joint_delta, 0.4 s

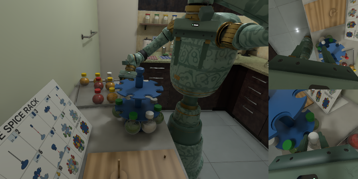R joints 46 22 -61 99 58 -61 -155, 504 33 133, 44 61 -66, 81 -58 0, 35. L joints 113 68 -86 98 156 -142 -45, 422 403 391, 1 0 -100, 75 -67 1, 60. Torso joints 417. Base. Camera 738 778 510, -33 -84 -42, -94 34 4

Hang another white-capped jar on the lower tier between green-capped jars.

R499491498500489497511490 L500501500500500500499500 B500500500
